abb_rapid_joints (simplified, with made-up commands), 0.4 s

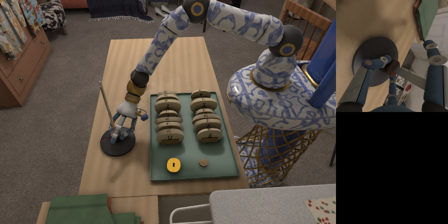R joints 16 68 23 81 60 24 -79, 689 139 56, 39 60 -70, 84 7 53, 76, tips 0 -11 147, 71 41 147, -38 24 149. Torso joints 590. Base. Camera 524 681 803, -4 -66 -75, -100 7 0
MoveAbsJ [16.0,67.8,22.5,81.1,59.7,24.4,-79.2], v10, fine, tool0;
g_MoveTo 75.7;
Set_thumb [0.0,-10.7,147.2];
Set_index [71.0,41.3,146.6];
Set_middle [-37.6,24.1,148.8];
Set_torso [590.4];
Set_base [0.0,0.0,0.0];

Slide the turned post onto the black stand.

MoveAbsJ [15.9,67.8,22.5,81.1,59.7,24.5,-79.1], v10, fine, tool0;
g_MoveTo 88.3;
Set_thumb [0.0,-6.8,145.2];
Set_index [70.6,41.4,146.3];
Set_middle [-57.5,35.3,148.4];
Set_base [-0.1,0.0,0.0];
